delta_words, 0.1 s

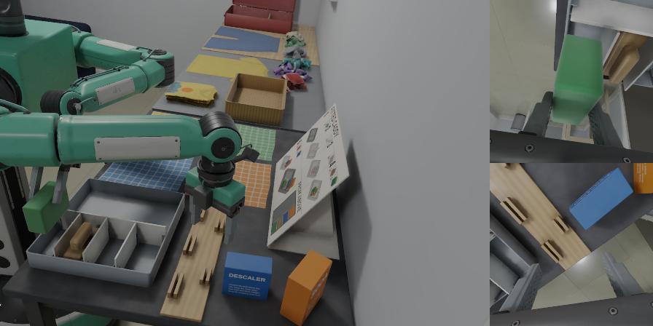R -11 528 579, 1 100 -1, 81 -1 -58, 76. L -389 567 680, -8 82 -57, 99 0 -13, 44. Base. Camera 1523, 6 53 84, 99 -11 0

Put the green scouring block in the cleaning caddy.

R away 1 L left 2 down 9 near 2 tipaway 0 close 3 B500500500
